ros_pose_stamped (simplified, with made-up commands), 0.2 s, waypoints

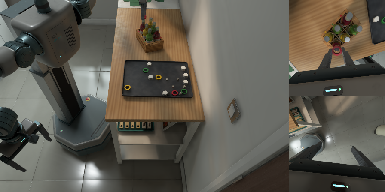R 414 -550 1151, 0 0 -100, 0 -100 0, 128. L 303 635 1076, 0 -1 -100, 24 -97 1, 40. Base. Camera 904 -629 1941, -24 54 -80, 89 45 4
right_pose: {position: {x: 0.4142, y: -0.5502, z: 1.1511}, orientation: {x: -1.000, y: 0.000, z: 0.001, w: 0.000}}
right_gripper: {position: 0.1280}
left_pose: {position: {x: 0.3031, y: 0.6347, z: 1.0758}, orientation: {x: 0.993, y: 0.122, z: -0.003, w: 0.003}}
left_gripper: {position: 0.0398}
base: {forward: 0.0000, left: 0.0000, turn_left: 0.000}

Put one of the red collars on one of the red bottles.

right_pose: {position: {x: 0.4143, y: -0.5505, z: 1.1510}, orientation: {x: -1.000, y: 0.000, z: 0.000, w: 0.000}}
left_pose: {position: {x: 0.3033, y: 0.6356, z: 1.0703}, orientation: {x: 0.993, y: 0.122, z: -0.001, w: 0.001}}
left_gripper: {position: 0.0299}
